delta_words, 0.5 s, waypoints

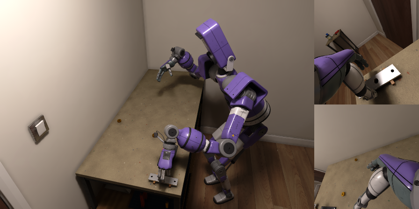R 17 708 1410, -10 51 -86, -84 42 35, 96, tips 15 -12 123, 21 106 124, 4 106 125, -13 107 122. L -10 907 721, 0 100 0, 28 0 96, 69, tips 15 -4 124, 24 -89 125, 6 -89 125, -10 -40 66. Base. Camera 975, -3 56 83, 100 5 0

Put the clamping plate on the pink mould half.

L left 6 down 33 tipaway 0 close 11t500495500i500507500m500507500r500500500 B500500500
